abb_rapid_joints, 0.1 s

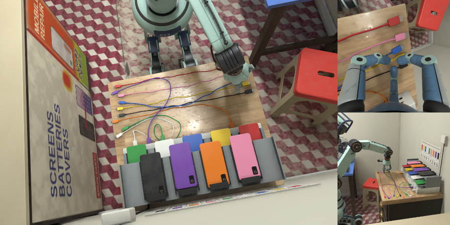R joints -19 15 83 15 68 -34, 481 231 41, -8 30 -95, 69 70 16, 16, tips 0 -16 132, 14 8 133, -14 8 132. Torso joints 60. Base. Camera 867 -41 1054, -28 -2 -96, 17 98 -7
MoveAbsJ [-18.6,15.4,83.3,15.2,68.2,-34.2], vmax, fine, tool0;
g_MoveTo 16.2;
Set_thumb [0.0,-15.9,132.5];
Set_index [14.2,7.8,132.6];
Set_middle [-13.9,8.4,132.4];
Set_torso [60.3];
Set_base [0.0,0.0,0.0];

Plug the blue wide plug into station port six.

MoveAbsJ [-18.8,15.6,83.1,15.4,68.4,-34.3], vmax, fine, tool0;
Set_index [14.0,7.6,132.4];
Set_middle [-13.6,8.3,132.3];
Set_base [0.2,0.0,0.0];
